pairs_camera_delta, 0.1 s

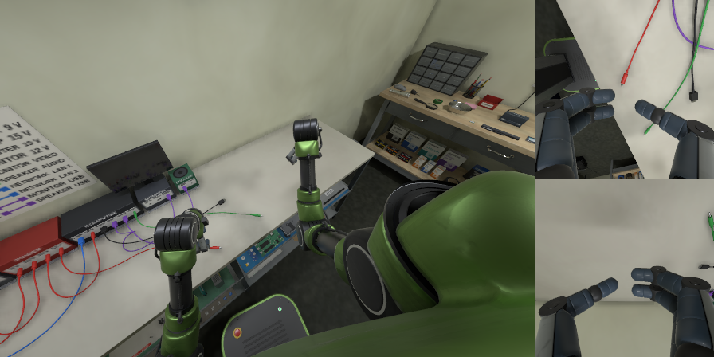R 122 -90 798, -22 46 86, -68 56 -47, 16, tips 0 -17 130, 12 16 130, -12 16 130. L -223 207 627, 0 61 79, -24 -77 59, 24, tips 0 21 130, 12 -20 130, -12 -20 131. Base. Head -24 50. Camera 1601, 0 -64 -77

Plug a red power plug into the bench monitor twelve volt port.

R: position x=-1 y=+0 z=-1 rotation rx=+0.0 ry=+0.1 rz=-0.1 grip=-1 thumb thumb_x=+0 thumb_y=+0 thumb_z=+0 index index_x=+0 index_y=+1 index_z=+0 middle middle_x=+0 middle_y=+0 middle_z=+0 | L: position x=-1 y=+0 z=+0 rotation rx=+0.1 ry=+0.1 rz=-0.1 grip=+1 thumb thumb_x=+0 thumb_y=+1 thumb_z=+0 index index_x=+0 index_y=+0 index_z=+0 middle middle_x=+0 middle_y=+0 middle_z=+0 | base forward=+0 left=+0 turn_left=-1.1
